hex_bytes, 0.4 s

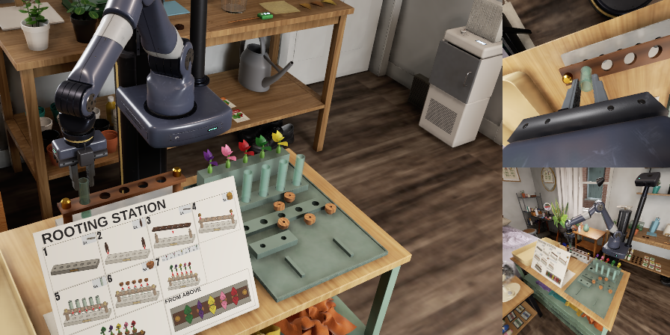R -321 869 1125, -1 100 1, 84 0 54, 24. Base. Camera 1019, 5 58 82, 100 -8 0

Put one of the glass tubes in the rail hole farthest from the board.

7FB80498E800800800FFF800800800
